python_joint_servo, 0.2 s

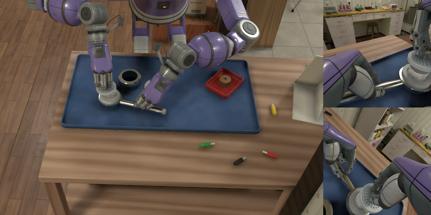R joints 134 64 -86 113 -108 73 -134, 556 -239 105, 1 -1 -100, 100 9 1, 7, tips 15 34 124, 22 55 126, 3 58 126, -13 50 122. L joints 107 15 -70 84 65 -55 55, 590 -142 36, -19 -51 -84, -93 36 -1, 2, tips 16 -34 124, 16 -58 125, 6 -44 65, -10 -42 59. Torso joints 292. Base. Camera 1457 -174 998, -66 9 -75, 10 99 3
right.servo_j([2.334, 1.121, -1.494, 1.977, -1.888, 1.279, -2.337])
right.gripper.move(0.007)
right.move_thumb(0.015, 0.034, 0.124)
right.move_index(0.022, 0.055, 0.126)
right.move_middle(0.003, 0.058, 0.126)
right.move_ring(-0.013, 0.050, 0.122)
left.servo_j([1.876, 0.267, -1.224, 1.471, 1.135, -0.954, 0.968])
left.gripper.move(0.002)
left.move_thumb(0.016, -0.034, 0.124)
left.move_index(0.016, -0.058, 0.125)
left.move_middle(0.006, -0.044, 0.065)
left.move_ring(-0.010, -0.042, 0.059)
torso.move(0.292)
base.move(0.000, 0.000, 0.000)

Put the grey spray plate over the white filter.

right.servo_j([2.331, 1.113, -1.490, 1.989, -1.884, 1.284, -2.321])
right.gripper.move(0.000)
right.move_thumb(0.017, 0.048, 0.120)
right.move_index(0.021, 0.047, 0.123)
right.move_middle(0.004, 0.051, 0.123)
left.servo_j([1.870, 0.265, -1.231, 1.464, 1.132, -0.955, 0.966])
left.gripper.move(0.000)
left.move_thumb(0.016, -0.042, 0.122)
left.move_index(0.017, -0.051, 0.123)
left.move_middle(0.006, -0.044, 0.066)
